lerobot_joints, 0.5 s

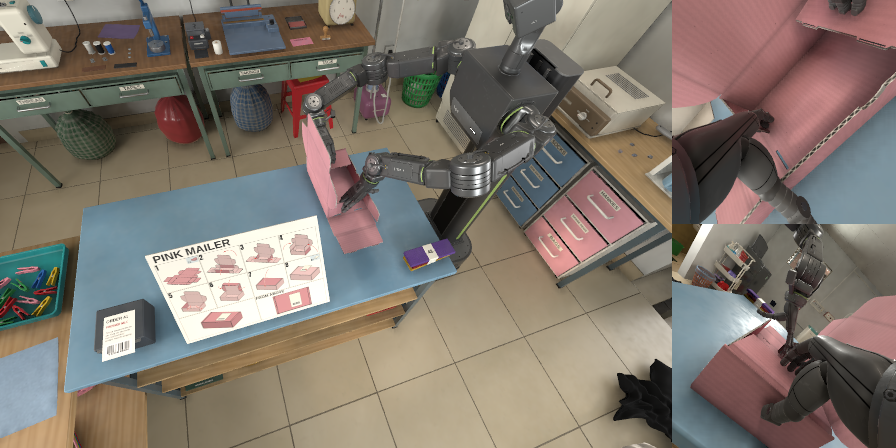R joints 70 30 -80 52 137 -70 -90, 584 -106 889, -3 37 -93, -8 93 37, 55, tips 12 5 104, 18 73 105, 3 73 105, -10 73 102, -24 75 92. L joints 99 25 -124 94 76 -53 76, 524 90 849, -32 0 -95, -95 2 32, 81, tips 15 32 88, 17 -111 89, 3 -111 91, -10 -111 88, -26 -105 69. Torso joints 706. Base. Camera 870 713 1777, -21 -50 -84, -95 30 6
{"right_j1.pos": 70.2, "right_j2.pos": 30.1, "right_j3.pos": -80.0, "right_j4.pos": 52.2, "right_j5.pos": 137.0, "right_j6.pos": -69.8, "right_j7.pos": -90.5, "right_grip.pos": 69, "right_thumb_x.pos": 12.4, "right_thumb_y.pos": 5.3, "right_thumb_z.pos": 104.4, "right_index_x.pos": 17.8, "right_index_y.pos": 73.0, "right_index_z.pos": 105.1, "right_middle_x.pos": 3.2, "right_middle_y.pos": 73.5, "right_middle_z.pos": 105.2, "right_ring_x.pos": -10.4, "right_ring_y.pos": 73.4, "right_ring_z.pos": 102.3, "right_little_x.pos": -23.6, "right_little_y.pos": 75.2, "right_little_z.pos": 91.7, "left_j1.pos": 98.7, "left_j2.pos": 25.3, "left_j3.pos": -124.3, "left_j4.pos": 94.4, "left_j5.pos": 75.6, "left_j6.pos": -52.6, "left_j7.pos": 75.9, "left_grip.pos": 100, "left_thumb_x.pos": 15.5, "left_thumb_y.pos": 31.6, "left_thumb_z.pos": 88.4, "left_index_x.pos": 17.3, "left_index_y.pos": -110.5, "left_index_z.pos": 89.2, "left_middle_x.pos": 3.2, "left_middle_y.pos": -110.6, "left_middle_z.pos": 90.7, "left_ring_x.pos": -10.5, "left_ring_y.pos": -111.2, "left_ring_z.pos": 87.7, "left_little_x.pos": -26.0, "left_little_y.pos": -105.3, "left_little_z.pos": 69.4, "t1.pos": 705.8, "forward.pos": 0.0, "left.pos": 0.0, "turn_left.pos": 0.0}

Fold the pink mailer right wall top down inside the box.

{"right_j1.pos": 71.0, "right_j2.pos": 28.3, "right_j3.pos": -82.3, "right_j4.pos": 50.4, "right_j5.pos": 133.7, "right_j6.pos": -69.7, "right_j7.pos": -89.3, "right_grip.pos": 65, "right_thumb_x.pos": 12.6, "right_thumb_y.pos": 5.6, "right_thumb_z.pos": 104.4, "right_index_x.pos": 17.9, "right_index_y.pos": 71.0, "right_index_z.pos": 105.1, "right_middle_x.pos": 3.3, "right_middle_y.pos": 72.3, "right_middle_z.pos": 105.3, "right_ring_x.pos": -10.4, "right_ring_y.pos": 67.3, "right_ring_z.pos": 102.3, "right_little_x.pos": -23.3, "right_little_y.pos": 69.9, "right_little_z.pos": 92.0, "left_j1.pos": 97.5, "left_j2.pos": 25.0, "left_j3.pos": -124.6, "left_j4.pos": 93.3, "left_j5.pos": 75.3, "left_j6.pos": -51.8, "left_j7.pos": 75.4, "left_grip.pos": 100, "left_thumb_x.pos": 14.3, "left_thumb_y.pos": 27.4, "left_thumb_z.pos": 91.9, "left_index_x.pos": 17.3, "left_index_y.pos": -110.6, "left_index_z.pos": 89.2, "left_middle_x.pos": 2.2, "left_middle_y.pos": -110.2, "left_middle_z.pos": 91.3, "left_ring_x.pos": -5.7, "left_ring_y.pos": -110.1, "left_ring_z.pos": 88.5, "left_little_x.pos": -26.0, "left_little_y.pos": -105.3, "left_little_z.pos": 69.4, "t1.pos": 704.8, "forward.pos": 0.0, "left.pos": 0.0, "turn_left.pos": 0.0}
